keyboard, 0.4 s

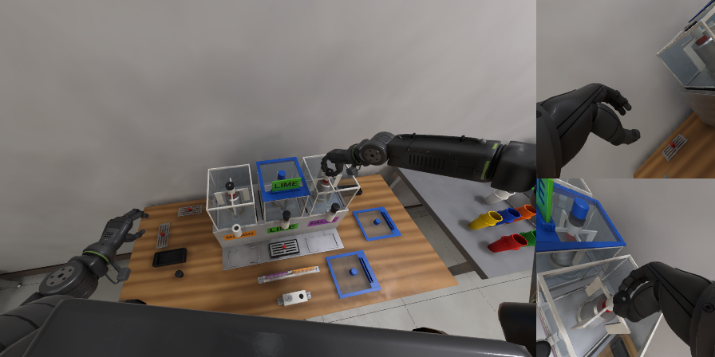R 222 501 426, -1 100 0, -59 0 81, 22, tips 13 22 104, 20 56 105, 5 58 105, -9 35 47, -18 35 43. L -391 534 239, 4 83 56, -7 56 -82, 34, tips 13 -16 105, 20 -62 105, 5 -63 105, -8 -34 55, -18 -33 50. Base. Head 5 52. Camera 850, 0 79 62, 100 0 0

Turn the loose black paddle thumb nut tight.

R> a1 s1 e19 x15 thumb 0 3 -2 index 0 -2 -1 middle 0 -1 -1 ring 0 1 0 L> a1
